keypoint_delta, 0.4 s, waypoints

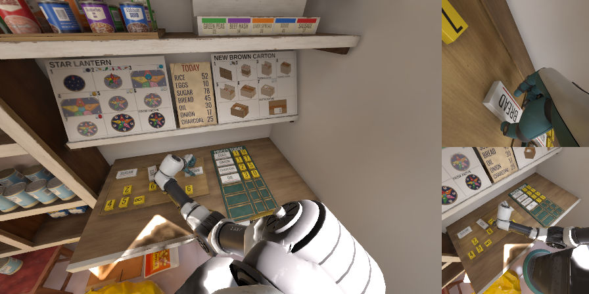R -156 628 545, 45 88 14, -25 -3 97, 31, tips 15 15 125, 14 79 125, 6 43 74, -10 40 66, -22 39 59. Base. Head -45 40. Camera 660, 0 65 76, 100 0 0

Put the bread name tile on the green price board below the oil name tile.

R500509500501500495499500504t500500500i500501500m500500500r500500500l500499499 B500500500
